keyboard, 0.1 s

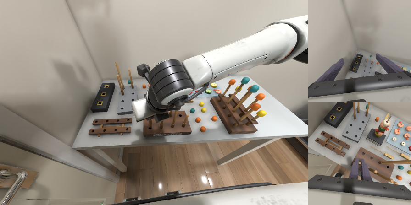R -18 344 240, -17 91 37, 91 0 41, 9. L -216 -23 441, -30 82 49, 85 0 52, 128. Camera 460, 0 74 68, 100 0 0

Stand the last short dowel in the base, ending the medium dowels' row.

R> a1 f3 x9
